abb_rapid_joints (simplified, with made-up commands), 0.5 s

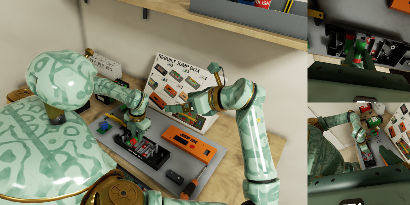R joints 85 50 -35 110 -85 100 -49, 417 -136 384, -5 84 -53, 100 0 -9, 110. L joints 83 24 -80 113 120 -124 -44, 413 60 76, 1 1 -100, 11 -99 -1, 25. Torso joints 285. Base. Camera -56 -440 804, 59 52 -61, 69 -72 5
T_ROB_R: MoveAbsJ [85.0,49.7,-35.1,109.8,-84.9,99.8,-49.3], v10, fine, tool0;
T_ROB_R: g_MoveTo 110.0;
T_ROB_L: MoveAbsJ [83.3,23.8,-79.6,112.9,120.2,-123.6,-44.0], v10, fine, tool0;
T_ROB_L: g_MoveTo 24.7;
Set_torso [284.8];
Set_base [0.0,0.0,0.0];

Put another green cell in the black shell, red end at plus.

T_ROB_L: MoveAbsJ [82.3,24.0,-79.3,112.5,119.3,-123.1,-45.1], v10, fine, tool0;
T_ROB_L: g_MoveTo 14.8;
Set_base [0.1,0.0,0.0];
